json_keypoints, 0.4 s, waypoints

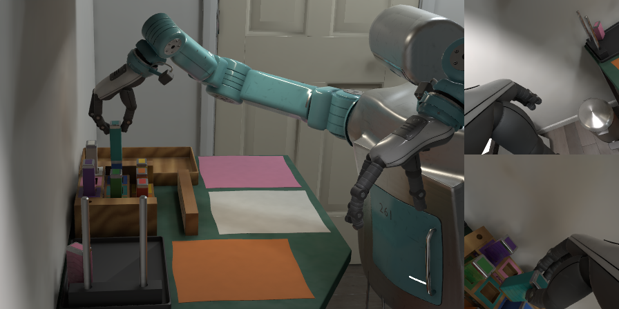R 589 -436 997, -10 -20 -97, 94 -35 -3, 19, tips 15 29 124, 21 63 125, 4 63 125. L 418 221 1043, 0 0 -100, -100 0 0, 96, tips 15 12 123, 21 -106 124, 4 -106 125. Base. Camera 1034 893 1416, -45 -83 -32, -88 47 4
{"right": {"points": [601.4, -411.7, 1114.3, 570.8, -429.3, 998.0, 607.1, -442.7, 997.0], "thumb": [15.1, 29.2, 124.1], "index": [21.4, 62.6, 125.3], "middle": [3.7, 63.1, 125.1]}, "left": {"points": [417.8, 221.4, 1163.3, 359.7, 221.4, 1043.3, 475.7, 221.4, 1043.2], "thumb": [15.2, 12.0, 123.1], "index": [21.2, -105.7, 124.2], "middle": [4.1, -106.2, 125.3]}, "base": [0.0, 0.0, 0.000]}

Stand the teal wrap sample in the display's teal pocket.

{"right": {"points": [601.4, -413.4, 1063.6, 577.4, -433.2, 947.1, 599.6, -441.9, 946.4], "thumb": [16.2, 42.7, 120.2], "index": [20.9, 53.7, 122.6], "middle": [3.9, 58.3, 123.2]}}
